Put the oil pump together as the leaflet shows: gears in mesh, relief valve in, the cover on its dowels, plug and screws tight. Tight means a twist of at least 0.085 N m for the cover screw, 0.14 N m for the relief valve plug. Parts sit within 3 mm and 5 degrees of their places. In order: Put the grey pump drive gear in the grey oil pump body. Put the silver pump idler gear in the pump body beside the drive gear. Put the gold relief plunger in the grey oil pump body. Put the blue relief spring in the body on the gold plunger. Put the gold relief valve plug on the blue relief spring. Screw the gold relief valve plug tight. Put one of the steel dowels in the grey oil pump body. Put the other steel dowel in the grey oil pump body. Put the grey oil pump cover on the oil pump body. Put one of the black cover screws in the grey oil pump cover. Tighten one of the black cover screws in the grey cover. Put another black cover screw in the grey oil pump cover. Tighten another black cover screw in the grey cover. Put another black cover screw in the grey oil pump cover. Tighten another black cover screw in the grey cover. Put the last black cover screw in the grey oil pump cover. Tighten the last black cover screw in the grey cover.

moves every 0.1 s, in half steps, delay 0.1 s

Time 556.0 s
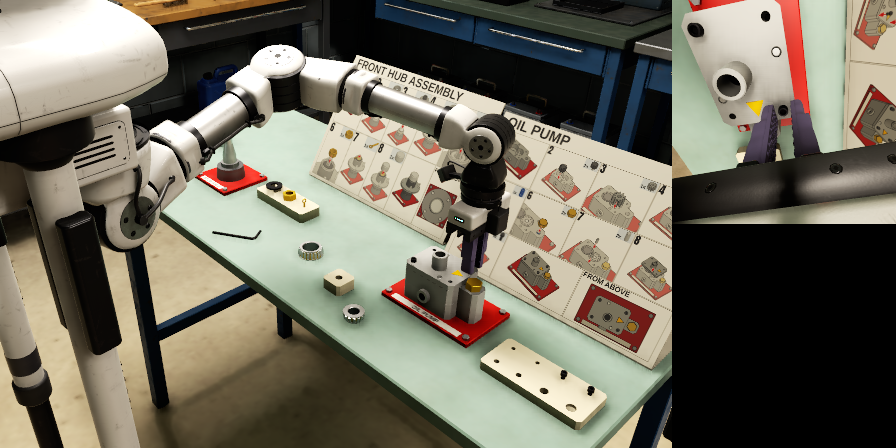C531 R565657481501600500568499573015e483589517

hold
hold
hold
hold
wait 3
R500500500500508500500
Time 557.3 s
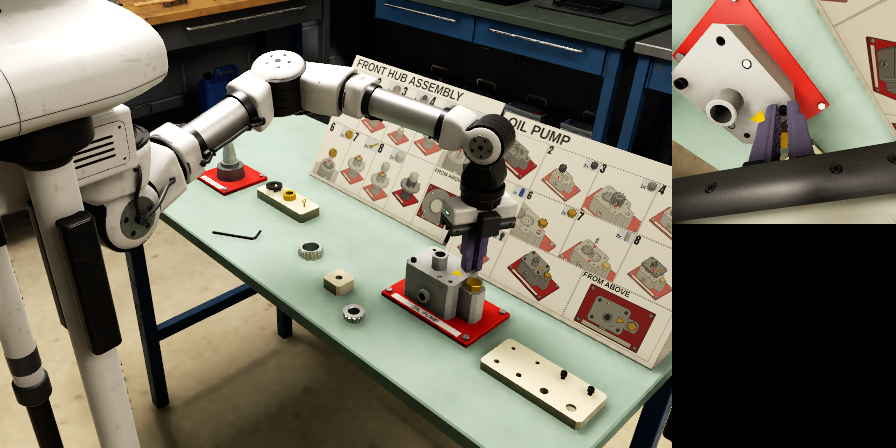C531 R564657481501600500600499509009e483592518

R502500501500614500500
R503500502500614497500
R503500502500614497500
R504500501500614497500
R504500501501614498500
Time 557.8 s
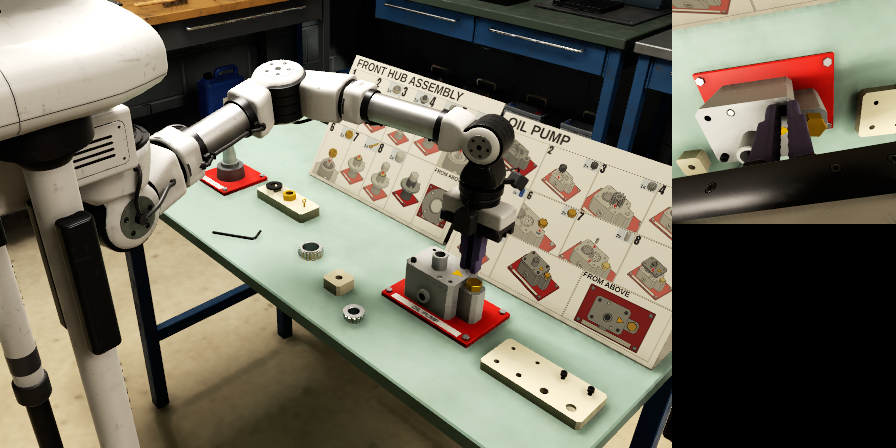C531 R564657481500600500559500419009e483596519

R504500501501614498500
R504500501500614497500
R506500499498614499500
R506500499498614499500
R506500499500616497500
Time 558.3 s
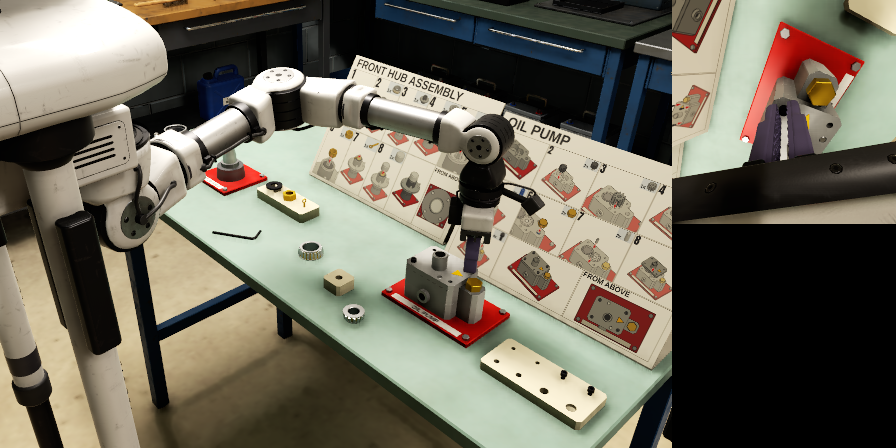C531 R564657481500600500461500408009e483599520

R506500499500616497500e500518503
R504500498500614497500
R504500498500614497500
R504500498500614500500
R504500498500614500500
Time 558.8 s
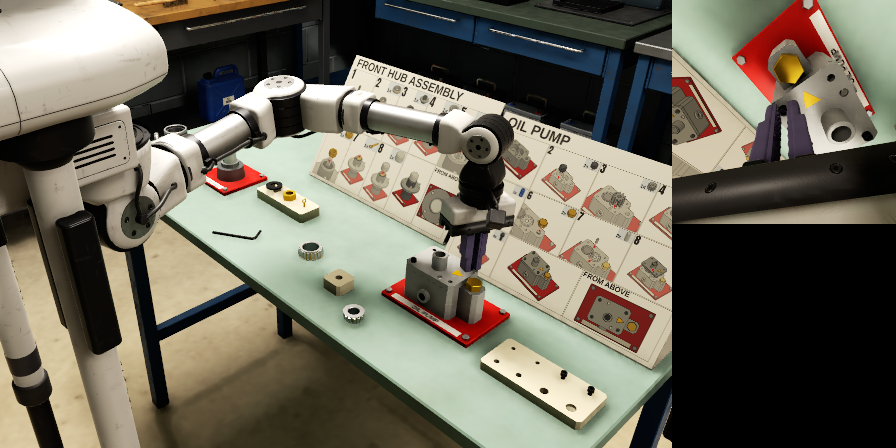C531 R564657482501600500403501476008e483602520

R504500498500614500500
R502500497498616499500
R502500497498616499500
R502500497500614497500
R502500497501614498500
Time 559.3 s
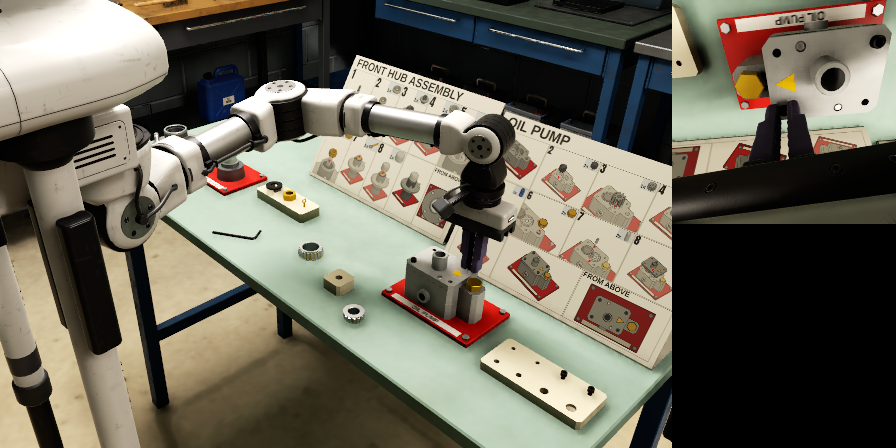C531 R565657481501600500437500578008e483604520

R501500498500614500500
R501500498500614500500
R501500498500608500500
R501500498500570500500
hold
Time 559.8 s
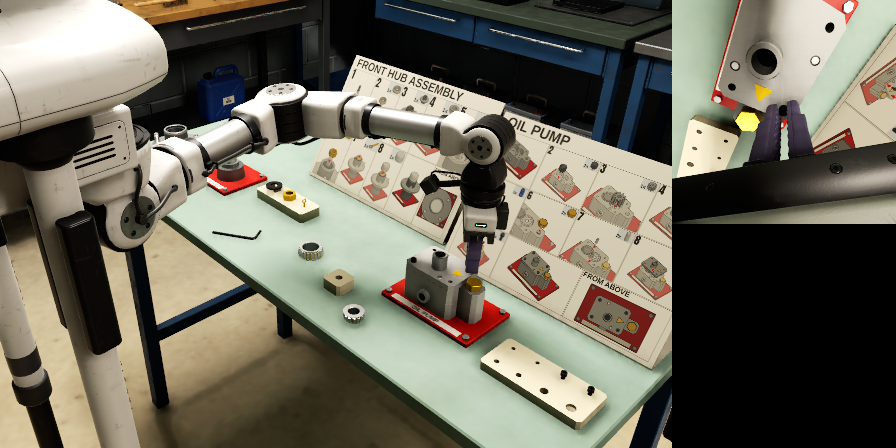C531 R565657481500600500523500597008e484605520

hold
hold
R502500501501500498510
R502500501501500498507
hold
hold
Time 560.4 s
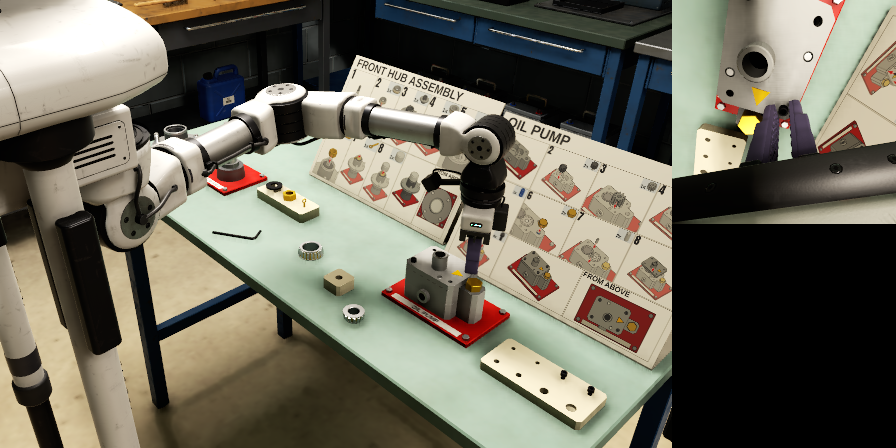C531 R565657481501600500525499597017e484605520

R500500500500474500500
R498500499500430500500e500502500
R500500500498396499500
R500500500498386499500
R500498500499384502500
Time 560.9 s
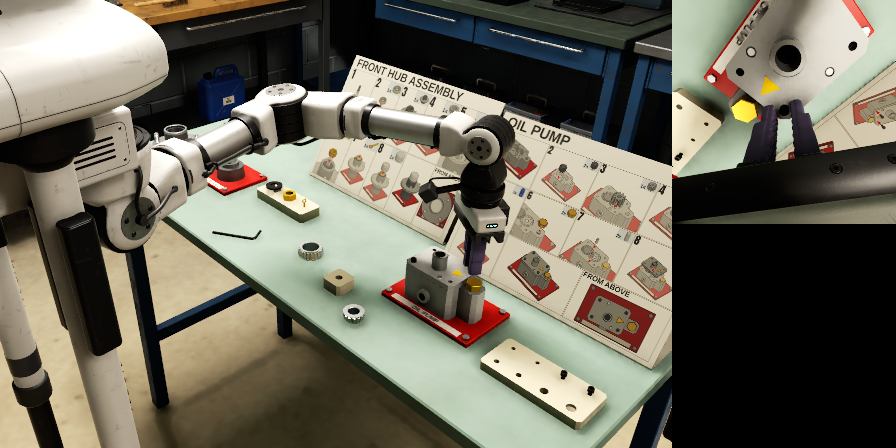C531 R565657481501600500472500596015e483605520

R498500499499384502500
R500502500500384500500
R500502500500384500500
R500500500500384500500
R500498500500384500500e500498500
